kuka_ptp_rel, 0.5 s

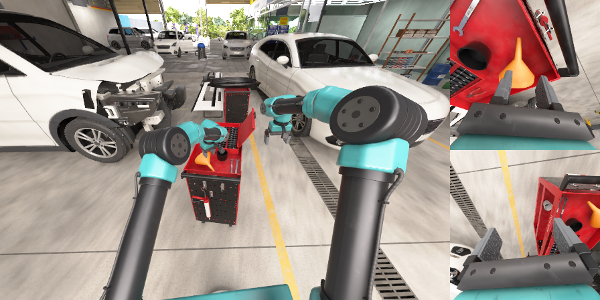R joints -3 31 86 -22 66 13, 658 -329 326, 0 0 -100, 0 100 0, 94. L joints -21 60 69 -31 57 72, 775 25 175, 12 9 -99, -55 84 1, 44. Camera 55 -8 770, 78 -7 -63, -9 -100 0

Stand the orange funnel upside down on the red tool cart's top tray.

L: PTP_REL {A1 0.05, A2 4.12, A3 -2.73, A4 -2.34, A5 -0.95, A6 6.72}
